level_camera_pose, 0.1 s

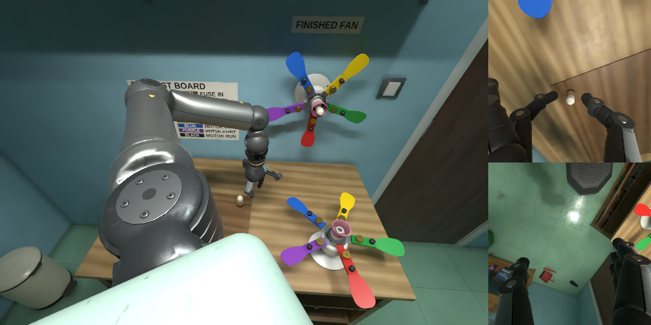R 540 330 -120, 0 100 0, -44 0 90, 126, tips 0 -75 145, 23 74 147, 0 74 147, -23 74 147. L 44 634 540, 2 100 2, -56 3 -83, 37, tips 0 28 145, 23 -102 129, 0 -27 147, -23 -102 129. Base. Head 64 42. Camera 790, 0 67 74, 100 0 0
R635583220500600500456500590126t500500500i500500500m500500500r500500500 L511659385502600502444503417037t500500500i500500500m500500500r500500500 B500500500 E500500

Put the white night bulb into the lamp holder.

L501665390502600504469504405037
